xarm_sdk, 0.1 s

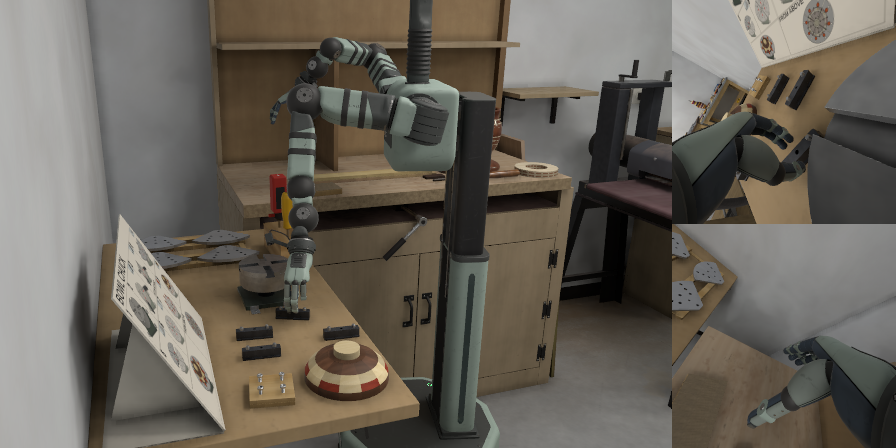R 416 -344 326, 0 -2 -100, 99 -17 1, 81, tips 13 -10 103, 18 89 104, 3 90 105, -11 90 102. L 396 429 33, -1 1 -100, -14 -99 -1, 28, tips 13 -19 104, 20 -59 106, 5 -60 106, -8 -34 56. Base. Camera 382 1716 654, -6 -95 -32, -100 6 1
right.set_servo_cartesian([415.7, -344.3, 325.8, 179.6, 0.9, 80.4])
right.set_gripper_position(850)
right.move_thumb(12.5, -10.4, 103.3)
right.move_index(17.7, 89.0, 104.3)
right.move_middle(3.3, 89.6, 105.3)
right.move_ring(-10.5, 89.9, 102.2)
left.set_servo_cartesian([396.2, 429.4, 33.4, -179.6, 0.6, -8.2])
left.set_gripper_position(297)
left.move_thumb(12.8, -18.8, 104.4)
left.move_index(19.6, -59.3, 105.7)
left.move_middle(5.1, -59.9, 105.5)
left.move_ring(-8.3, -33.8, 55.7)
base.move(0.0, 0.0, 0.0)

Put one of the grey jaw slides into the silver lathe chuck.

right.set_servo_cartesian([415.8, -344.2, 325.7, 179.6, 0.9, 80.4])
left.set_servo_cartesian([397.1, 429.7, 20.1, -179.6, 0.7, -8.2])
left.set_gripper_position(299)
left.move_thumb(12.9, -18.6, 104.4)
left.move_index(19.6, -59.7, 105.5)
left.move_middle(5.6, -59.9, 105.4)
left.move_ring(-8.3, -34.1, 56.0)
base.move(0.1, 0.0, 0.0)
